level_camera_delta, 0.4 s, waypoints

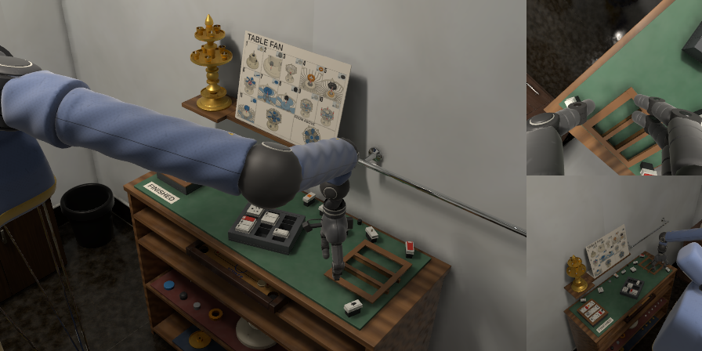R 187 1129 1223, 5 100 -1, -7 1 100, 63, tips 0 -44 177, 15 42 178, -15 42 178. Base. Camera 1238, -1 56 83, 100 1 0

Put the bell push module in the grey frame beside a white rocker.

R527501446505584502499t500500500i500500500m500500500 B500500500
